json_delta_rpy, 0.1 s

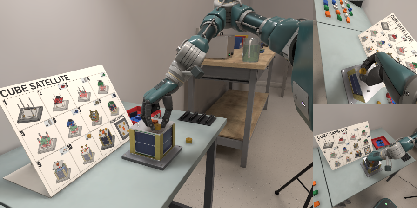R 459 -58 125, 0 0 -100, 86 51 0, 17, tips 16 31 124, 23 63 126, 6 62 125, -11 43 56, -22 42 51. Base. Camera 269 620 420, 26 -91 -31, -96 -27 -1

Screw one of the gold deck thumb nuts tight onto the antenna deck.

{"arm": {"position": {"x": -0.3, "y": 0.3, "z": 0.1}, "rotation": {"roll": 0.2, "pitch": 0.3, "yaw": -7.9}, "grip": 0.02}}
